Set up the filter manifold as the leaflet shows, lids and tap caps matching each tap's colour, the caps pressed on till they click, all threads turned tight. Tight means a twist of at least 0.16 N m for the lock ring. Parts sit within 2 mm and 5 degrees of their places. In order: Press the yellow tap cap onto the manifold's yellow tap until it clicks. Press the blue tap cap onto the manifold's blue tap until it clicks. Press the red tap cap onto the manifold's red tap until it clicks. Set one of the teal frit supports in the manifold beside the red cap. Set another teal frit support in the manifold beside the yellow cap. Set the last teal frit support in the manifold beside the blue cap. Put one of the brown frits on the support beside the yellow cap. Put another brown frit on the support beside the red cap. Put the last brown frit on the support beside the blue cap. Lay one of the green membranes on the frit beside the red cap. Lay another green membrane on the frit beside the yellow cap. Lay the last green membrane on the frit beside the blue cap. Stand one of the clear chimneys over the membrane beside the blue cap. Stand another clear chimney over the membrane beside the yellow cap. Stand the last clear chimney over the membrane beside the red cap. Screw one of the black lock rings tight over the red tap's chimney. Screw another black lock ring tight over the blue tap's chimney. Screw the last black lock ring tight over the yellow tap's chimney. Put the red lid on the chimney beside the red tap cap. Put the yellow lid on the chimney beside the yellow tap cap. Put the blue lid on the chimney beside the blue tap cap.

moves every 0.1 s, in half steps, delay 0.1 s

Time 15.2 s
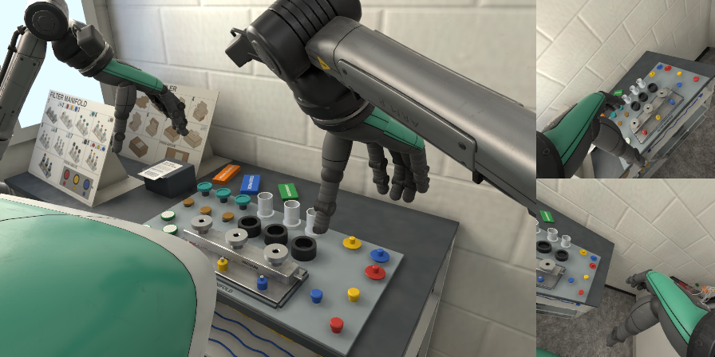C527 R519556341500600499577501564096t515488623i521606624m504606625r487607622l472604602e538532251 L445555400500600500423500436096t515512623i521394624m504394625r487393622l472396602e377574376

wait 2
R496502501501500504500
R492506500503500512500
R486508502505502519500e508504492
R480510503506502525500e508504490
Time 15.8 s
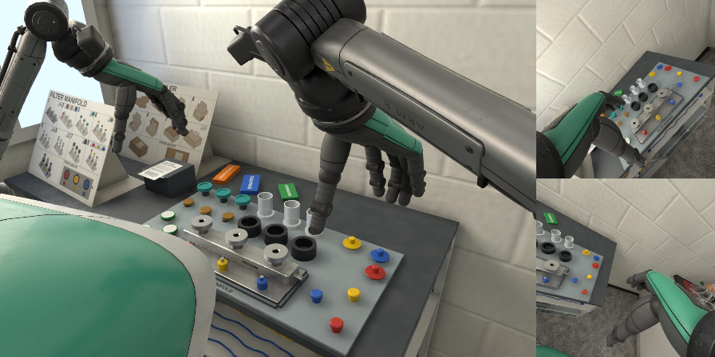C527 R518557341494600501577504564096t515488623i521606624m504606625r487607622l472604602e539533251 L445555400500600500423500436096t515512623i521394624m504394625r487393622l472396602e377574376

R473510501508504533500e511506487
R467512500509506543500e516512483
R461506502509508551500e518514483
R457502501509510558500e521516478
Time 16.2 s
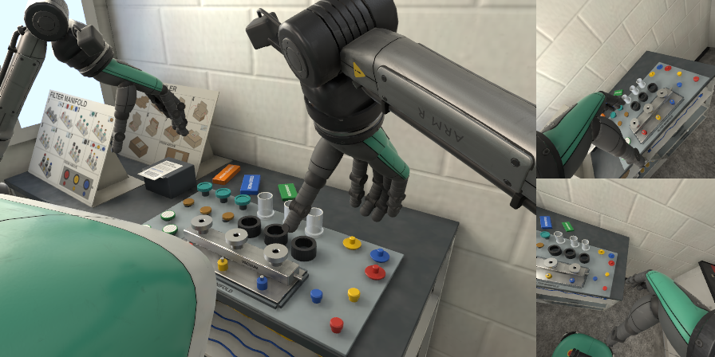C527 R510559342468594508576521562096t515488623i521606624m504606625r487607622l472604602e541534248 L445556400500600500423500436096t515512623i521394624m504394625r487393622l472396602e377574376

R452492500509514566500e523518476
R452482498507518575500e524522473
R454468497505522583500e526526471
R460454496503526590500e526528466
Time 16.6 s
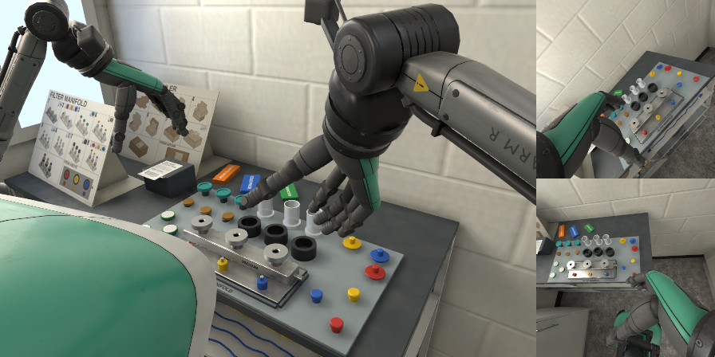C527 R500557342433572517567549556096t515488623i521606624m504606625r487607622l472604602e546538244 L445556400500600500423500436096t515512623i521394624m504394625r487393622l472396602e377574376

R468438496498530598500e526528464
R483424496492534605500e525532462
R503412497485536611500e525534461
R529408499480536617500e524538457
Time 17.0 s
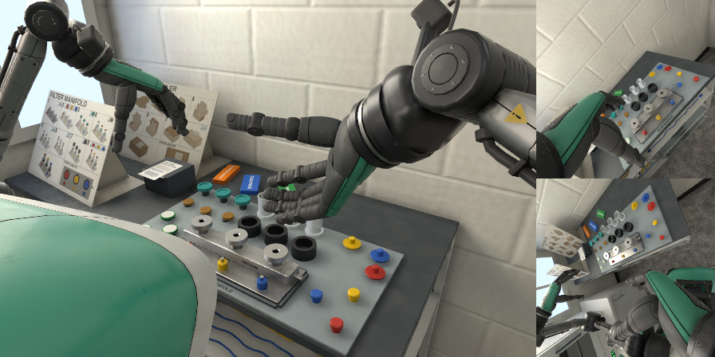C527 R492539343408504539522588542096t515488623i521606624m504606625r487607622l472604602e551544236 L445555400500600500423500436096t515512623i521394624m504394625r487393622l472396602e377574376

R556406500478536623500e521538453
R585418501471536629500e519540452
R612428500466534633500e516542450
R632450499464530635500e513542453
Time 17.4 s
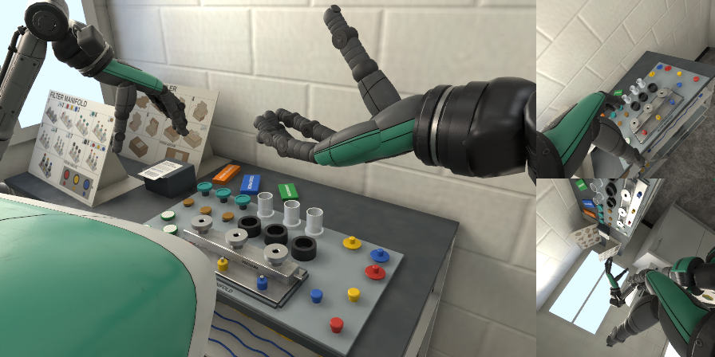C527 R507518344450445566449581529096t515488623i521606624m504606625r487607622l472604602e555552226 L445555400500600500423500436096t515512623i521394624m504394625r487393622l472396602e377574376

R648476497461528638500e509542448
R659506492460526640500e505540447
R660538488463526638500e502538450
R665572491470536615500e501540456
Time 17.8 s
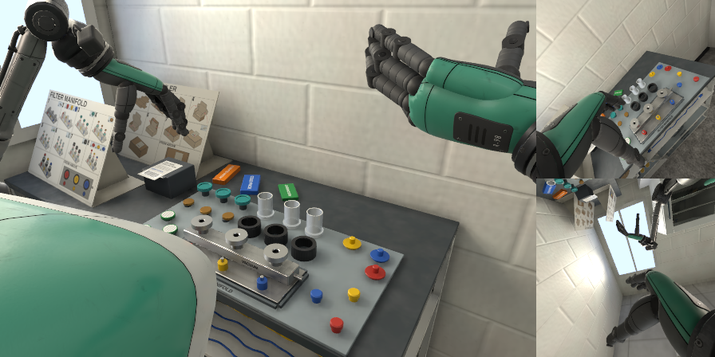C527 R542516344525454585406508532096t515488623i521606624m504606625r487607622l472604602e557560216 L445555400500600500423500436096t515512623i521394624m504394625r487393622l472396602e377574376

R663604491468544591500
R649636486462544578500e501538471
R625656474457540573500e497532472
R595672461450532569500e497530472
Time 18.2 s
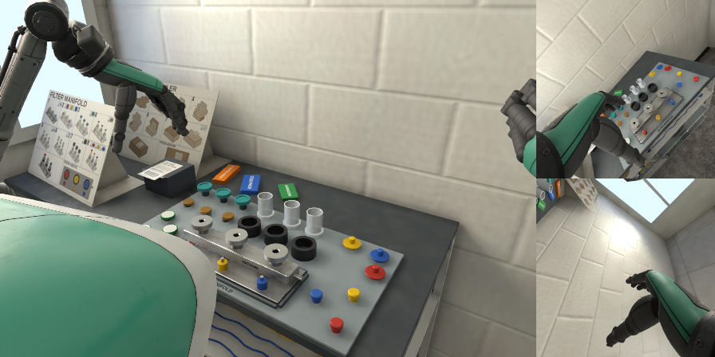C527 R577542340565508576432462562096t515488623i521606624m504606625r487607622l472604602e557567208 L445555400500600500423500436096t515512623i521394624m504394625r487393622l472396602e377574376

R563674449447524567500e495528472
R536658439450520564500
R528612431455522557500
R525566428458522552500
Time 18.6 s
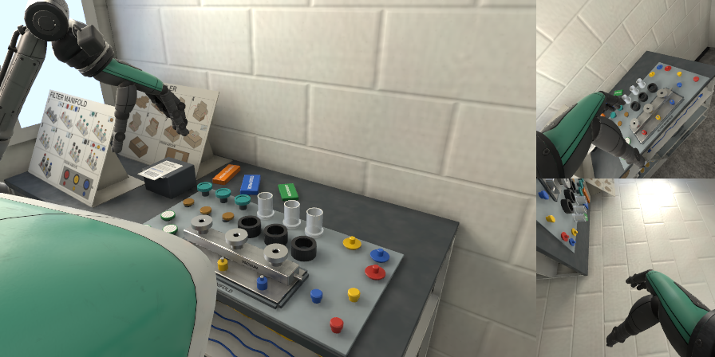C527 R589580327559563551464464586096t515488623i521606624m504606625r487607622l472604602e555573202 L445555400500600500423500436096t515512623i521394624m504394625r487393622l472396602e377574376

R517538428463520549500
R504528429466516546500e494486491 Le500502500
R493522432470512543500e494486493
R484514438473508540500e495488495
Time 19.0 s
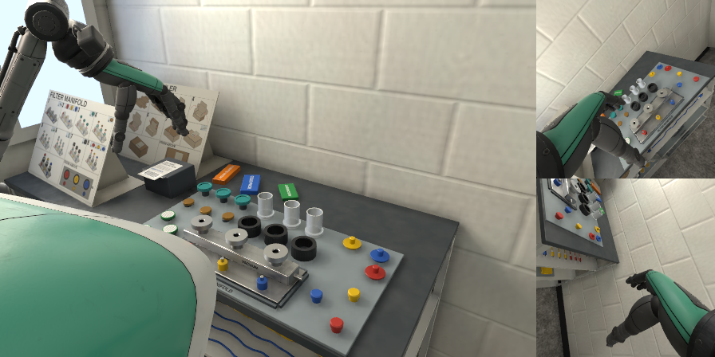C527 R590589311537590524487480597096t515488623i521606624m504606625r487607622l472604602e554572199 L445556400500600500423500436096t515512623i521394624m504394625r487393622l472396602e377574376

R479508443476504535500e497494495
R479504450479502532500e497496497
R478500456482500527500e497494497
R482498463487500522500e497494497
